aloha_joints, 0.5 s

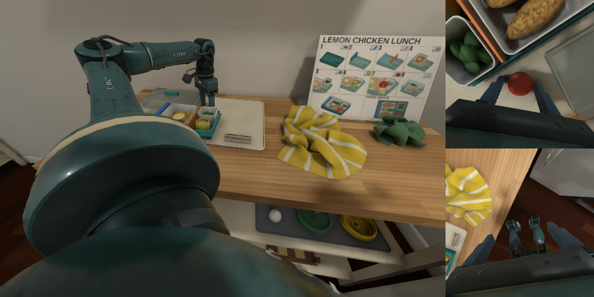R joints 141 9 -110 73 -40 98 -122, 416 -18 247, 0 0 -100, 0 -100 0, 110. L joints 16 105 -20 82 -76 89 -11, 335 615 25, -1 0 -100, -3 100 0, 64. Torso joints 266. Base. Head 58 42. Camera 74 71 321, 39 63 -67, 85 -53 0
[0.276, 1.824, -0.343, 1.432, -1.325, 1.558, -0.190, 0.58, 2.464, 0.165, -1.913, 1.271, -0.695, 1.712, -2.129, 1.00, 0.266, 0.000, 0.000, 0.000, 1.012, 0.732]

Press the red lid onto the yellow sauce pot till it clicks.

[0.284, 1.819, -0.370, 1.438, -1.328, 1.535, -0.189, 0.36, 2.464, 0.165, -1.913, 1.271, -0.695, 1.712, -2.129, 1.00, 0.266, 0.000, 0.000, 0.000, 1.012, 0.731]
